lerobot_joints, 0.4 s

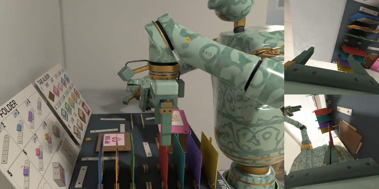R joints 61 52 -67 106 162 -78 26, 382 -90 901, -43 87 -26, 8 -24 -97, 1. L joints 102 76 -69 110 152 -141 89, 436 405 1021, 0 -1 -100, -1 -100 1, 110. Torso joints 241. Base. Camera 521 1000 1266, -6 -96 -26, -100 7 0
{"right_j1.pos": 61.3, "right_j2.pos": 52.2, "right_j3.pos": -67.3, "right_j4.pos": 105.7, "right_j5.pos": 161.8, "right_j6.pos": -78.4, "right_j7.pos": 26.0, "right_grip.pos": 1, "left_j1.pos": 101.8, "left_j2.pos": 76.1, "left_j3.pos": -68.7, "left_j4.pos": 109.9, "left_j5.pos": 152.2, "left_j6.pos": -140.8, "left_j7.pos": 89.4, "left_grip.pos": 100, "t1.pos": 240.7, "forward.pos": 0.0, "left.pos": 0.0, "turn_left.pos": 0.0}

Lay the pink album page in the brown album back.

{"right_j1.pos": 58.0, "right_j2.pos": 52.2, "right_j3.pos": -65.7, "right_j4.pos": 104.6, "right_j5.pos": 163.2, "right_j6.pos": -80.8, "right_j7.pos": 29.1, "right_grip.pos": 0, "left_j1.pos": 102.0, "left_j2.pos": 76.1, "left_j3.pos": -68.7, "left_j4.pos": 109.9, "left_j5.pos": 152.3, "left_j6.pos": -141.0, "left_j7.pos": 89.5, "left_grip.pos": 100, "t1.pos": 240.2, "forward.pos": 0.0, "left.pos": -0.1, "turn_left.pos": 0.0}
